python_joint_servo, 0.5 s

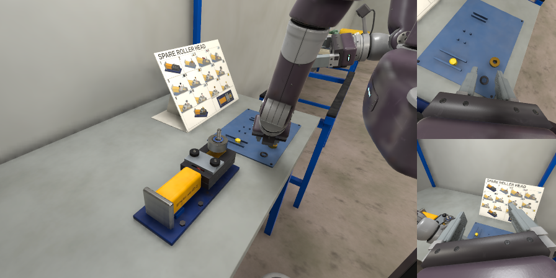R joints 60 13 68 126 -71 -86 139, 325 -225 317, 94 26 -22, 31 -92 25, 94. L joints -37 38 82 50 137 34 10, 343 -138 68, 20 -64 -74, -96 -29 0, 41. Torso joints 921. Base. Camera 175 482 448, 45 -71 -54, -83 -56 6
right.servo_j([1.039, 0.234, 1.180, 2.203, -1.237, -1.497, 2.419])
right.gripper.move(0.094)
left.servo_j([-0.654, 0.662, 1.426, 0.880, 2.390, 0.602, 0.169])
left.gripper.move(0.041)
torso.move(0.921)
base.move(0.000, 0.000, 0.000)

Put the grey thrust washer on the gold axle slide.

right.servo_j([1.041, 0.236, 1.180, 2.201, -1.240, -1.496, 2.419])
left.servo_j([-0.658, 0.782, 1.389, 0.805, 2.369, 0.616, 0.168])
